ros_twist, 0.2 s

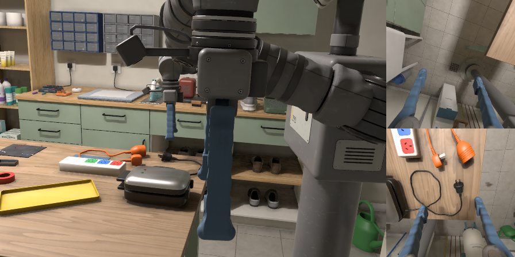R 458 -365 980, -5 8 -100, -1 -100 -8, 124. L 351 531 1166, 0 0 -100, 0 -100 0, 124. Camera 376 899 1341, 0 -97 -26, -100 -1 4

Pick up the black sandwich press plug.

right_twist: {linear: {x: 0.006, y: -0.036, z: -0.004}, angular: {x: -0.11, y: -0.08, z: 0.04}}
right_gripper: {position: 0.124}
left_twist: {linear: {x: 0.000, y: 0.000, z: 0.000}, angular: {x: 0.00, y: 0.00, z: 0.00}}
left_gripper: {position: 0.124}
